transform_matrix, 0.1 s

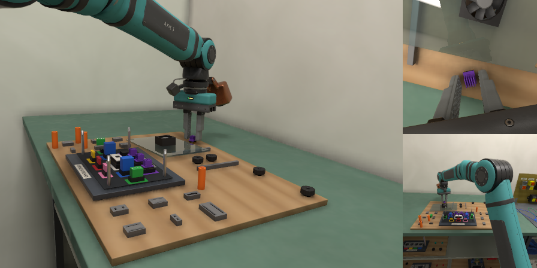R 611 623 36, 0 -1 -100, -74 67 0, 25. Camera 411 -262 256, 24 94 -23, 97 -23 5
matrix: -0.668 -0.744 -0.001 0.611 -0.744 0.668 -0.005 0.623 0.004 -0.003 -1.000 0.036; gripper: 0.025

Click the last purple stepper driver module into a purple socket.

matrix: -0.668 -0.744 0.005 0.611 -0.744 0.668 -0.001 0.623 -0.003 -0.005 -1.000 0.036; gripper: 0.000
